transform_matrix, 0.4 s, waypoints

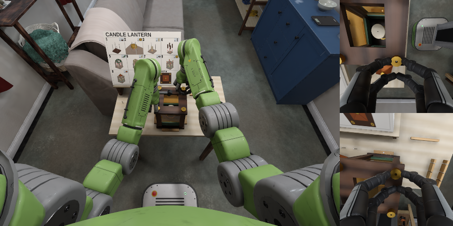R 609 -78 1012, 0 0 -100, 9 -100 0, 19, tips 18 -18 146, 18 17 146, -18 6 142, -18 -6 142. L 501 79 1013, 0 0 -100, -100 3 0, 19, tips 19 17 146, 18 -18 146, -18 -6 142, -18 7 142. Base. Camera 101 0 1651, 50 0 -87, 0 -100 0
right matrix: 0.996 0.094 -0.004 0.609 0.094 -0.996 0.000 -0.078 -0.004 0.000 -1.000 1.012; gripper: 0.019; thumb: 0.018 -0.018 0.146; index: 0.018 0.017 0.146; middle: -0.018 0.006 0.142; ring: -0.018 -0.006 0.142
left matrix: -0.034 -0.999 -0.001 0.501 -0.999 0.034 0.002 0.079 -0.002 0.001 -1.000 1.013; gripper: 0.019; thumb: 0.019 0.017 0.146; index: 0.018 -0.018 0.146; middle: -0.018 -0.006 0.142; ring: -0.018 0.007 0.142
base: 0.000 0.000 0.000

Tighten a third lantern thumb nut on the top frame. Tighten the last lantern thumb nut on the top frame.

right matrix: 0.668 -0.744 -0.002 0.616 -0.744 -0.668 -0.001 -0.064 0.000 0.002 -1.000 1.012; gripper: 0.004; thumb: 0.018 -0.008 0.142; index: 0.018 0.002 0.140; middle: -0.018 0.002 0.140; ring: -0.018 -0.002 0.140
left matrix: -0.824 -0.567 -0.001 0.515 -0.567 0.824 -0.004 0.070 0.003 -0.002 -1.000 1.013; gripper: 0.004; thumb: 0.018 0.007 0.143; index: 0.018 -0.001 0.140; middle: -0.018 -0.002 0.140; ring: -0.018 0.003 0.140
